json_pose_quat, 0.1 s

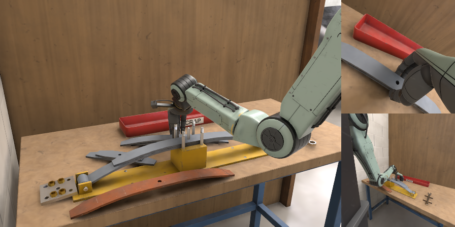R 665 -210 28, 1 -2 -100, 62 -78 2, 39, tips 20 28 148, 27 85 150, 5 86 150, -15 103 146. Base. Camera 85 653 516, 53 -77 -35, -82 -57 0
{"arm": {"position": [0.665, -0.210, 0.028], "rotation": [0.011, 0.944, 0.329, 0.003], "gripper": 0.039, "thumb": [0.020, 0.028, 0.148], "index": [0.027, 0.085, 0.150], "middle": [0.005, 0.086, 0.150], "ring": [-0.015, 0.103, 0.146]}, "base": [0.000, 0.000, 0.000]}

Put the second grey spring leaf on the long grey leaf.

{"arm": {"position": [0.664, -0.210, 0.030], "rotation": [0.010, 0.944, 0.329, 0.003], "gripper": 0.024, "thumb": [0.022, 0.056, 0.140], "index": [0.027, 0.067, 0.145], "middle": [0.005, 0.076, 0.147], "ring": [-0.016, 0.103, 0.145]}}
